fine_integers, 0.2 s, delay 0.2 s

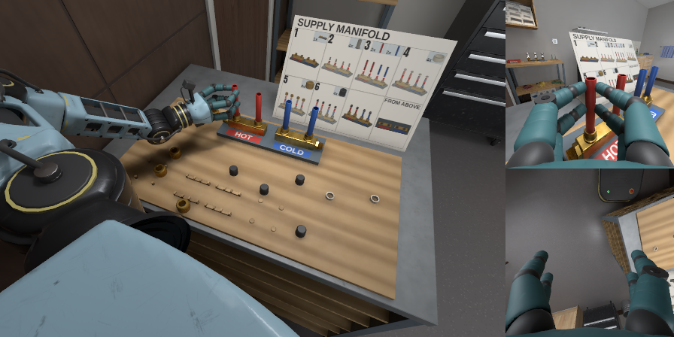R 447 -320 360, 0 0 -100, 0 100 0, 112, tips 19 -66 131, 19 66 131, -19 66 131, -19 -66 131. L 478 486 141, 97 -23 1, -23 -97 1, 9, tips 18 14 130, 19 -12 131, -19 -11 130, -19 14 130. Base. Head 44 53. Camera 106 52 562, 44 42 -80, 69 -72 0
44676,-31966,36018,-2,-31398,21,11170,1856,-6590,13114,1857,6578,13118,-1857,6577,13118,-1857,-6575,13119,47837,48610,14063,20832,-2384,21030,926,1844,1389,13018,1857,-1157,13082,-1857,-1145,13021,-1857,1413,13040,0,0,0,7631,9217

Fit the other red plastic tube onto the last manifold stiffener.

44687,-31952,36011,-3,-31395,29,11170,1856,-6583,13116,1857,6567,13123,-1857,6567,13122,-1857,-6567,13123,47867,48599,13375,20852,-2390,21022,0,1844,372,12613,1857,713,12231,-1857,614,12151,-1857,-384,12231,-13,-2,0,7628,9216
